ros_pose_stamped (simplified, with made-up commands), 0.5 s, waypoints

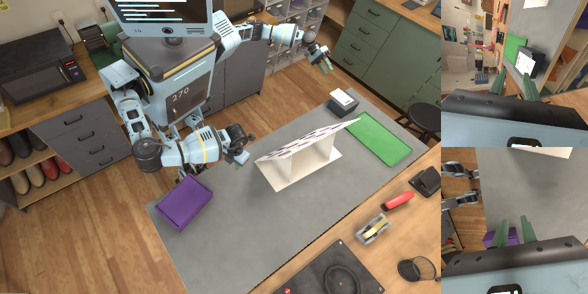R 477 -87 172, 2 -1 -100, 99 11 2, 27. L 426 705 184, 90 -16 -42, -41 7 -91, 35. Base. Camera 801 -482 1114, -38 37 -84, 69 72 1
right_pose: {position: {x: 0.4767, y: -0.0867, z: 0.1720}, orientation: {x: 0.666, y: 0.746, z: 0.002, w: 0.011}}
right_gripper: {position: 0.0272}
left_pose: {position: {x: 0.4255, y: 0.7046, z: 0.1838}, orientation: {x: -0.540, y: 0.645, z: -0.414, w: 0.347}}
left_gripper: {position: 0.0346}
base: {forward: 0.0000, left: 0.0000, turn_left: 0.000}

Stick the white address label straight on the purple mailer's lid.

right_pose: {position: {x: 0.4765, y: -0.0874, z: 0.1722}, orientation: {x: 0.666, y: 0.746, z: 0.003, w: 0.011}}
left_pose: {position: {x: 0.4250, y: 0.7036, z: 0.1844}, orientation: {x: -0.540, y: 0.646, z: -0.413, w: 0.347}}
base: {forward: 0.0066, left: 0.0330, turn_left: 0.002}
